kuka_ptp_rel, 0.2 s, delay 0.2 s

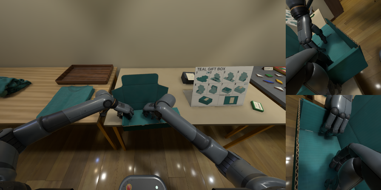R joints 19 30 -38 114 39 -73 -3, 498 -45 800, -3 -6 -100, 57 82 -6, 28, tips 17 24 123, 25 67 124, 6 70 124, -15 70 121. L joints 35 60 -50 115 83 -57 -35, 483 117 808, 0 4 -100, -10 99 4, 30, tips 17 -25 123, 26 -71 124, 6 -72 124, -15 -77 120. Torso joints 622. Base. Head 0 45. Camera 130 -1 1380, 71 0 -71, 0 -100 0

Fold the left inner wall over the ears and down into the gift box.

R: PTP_REL {A1 0.03, A2 -0.03, A3 -0.06, A4 0.07, A5 -0.10, A6 -0.08, A7 0.10}
R: GRIP(30.6)
R: SET_index({index_x -0.1, index_y 2.2, index_z 0.0})
L: PTP_REL {A1 -0.09, A2 0.35, A3 0.27, A4 0.14, A5 0.38, A6 -0.05, A7 -0.24}
L: GRIP(11.1)
L: SET_thumb({thumb_x 0.0, thumb_y -3.3, thumb_z -0.2})
L: SET_index({index_x -0.1, index_y 2.7, index_z 0.0})
L: SET_middle({middle_x 0.0, middle_y 2.8, middle_z -0.9})
L: SET_ring({ring_x -0.1, ring_y 1.1, ring_z 0.0})
